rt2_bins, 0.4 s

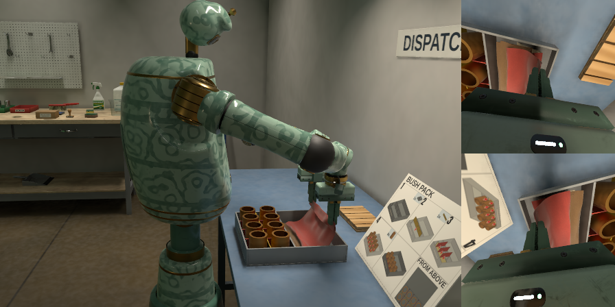R 461 -89 120, 0 0 -100, -100 0 0, 3. L 458 111 118, -1 0 -100, 100 0 -1, 2. Base. Camera 10 -1249 634, 11 96 -24, 99 -10 1

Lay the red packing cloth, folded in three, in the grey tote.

0 141 128 118 128 128 128 255 142 128 118 128 128 128 255 128 128 128
